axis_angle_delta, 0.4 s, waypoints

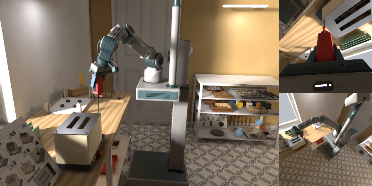R 325 586 342, 37 -21 -91, 51 86 0, 42. Base. Camera -5 1640 623, 10 -95 -29, -99 -11 1

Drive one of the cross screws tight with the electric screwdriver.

position: 0.1 0.0 -0.4; rotation: -0.98 -0.16 -0.11 0.1; gripper: 3.2
base: 0.0 0.0 0.0
